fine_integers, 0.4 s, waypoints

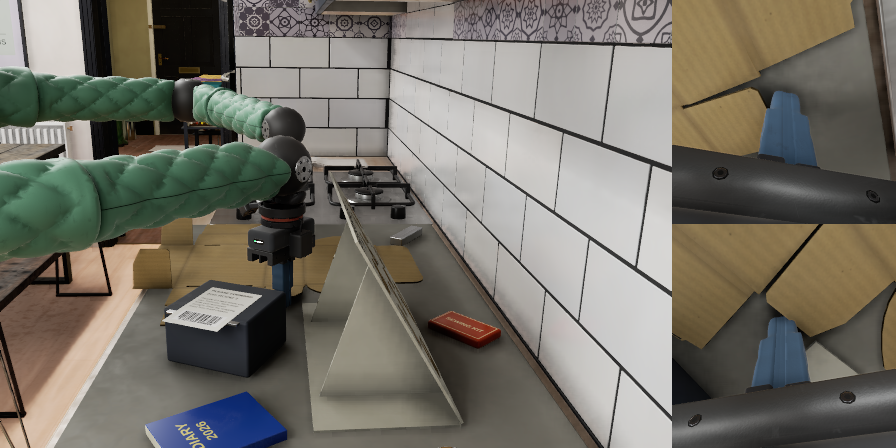R 794 -260 24, 0 0 -100, 57 82 0, 0. L 787 126 24, 0 0 -100, 57 82 0, 0. Base. Camera 826 -1185 414, 5 96 -28, 100 -5 1
79443,-25955,2379,-9376,-29977,59,0,78663,12572,2449,-9353,-29951,-55,0,0,0,0

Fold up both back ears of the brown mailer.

79254,-23505,6169,-9362,-29984,-2,0,78511,10210,6278,-9377,-29971,-9,31,-9,-1,3
